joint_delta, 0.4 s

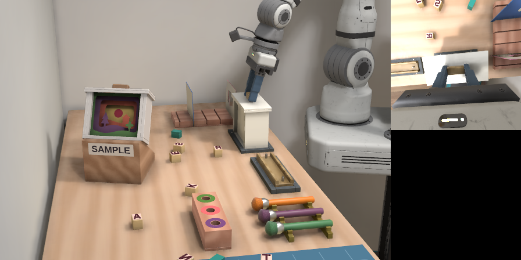R joints -37 -8 143 -10 32 28, 329 177 936, 25 7 -97, 29 -96 1, 37. Torso joints 414. Camera 249 1658 1364, 15 -93 -34, -99 -15 -1

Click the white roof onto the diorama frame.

R502495498507503493463
